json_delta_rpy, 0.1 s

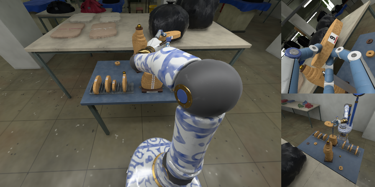R 607 -63 400, 75 -66 5, -11 -19 -98, 10, tips 0 -21 146, 5 7 143, -6 7 143. Base. Head -7 49. Camera 18 142 644, 66 -8 -75, -12 -99 0

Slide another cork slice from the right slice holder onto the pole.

{"arm": {"position": {"x": -1.1, "y": 17.9, "z": -3.3}, "rotation": {"roll": 1.8, "pitch": -1.8, "yaw": -0.7}, "grip": 0.00}}
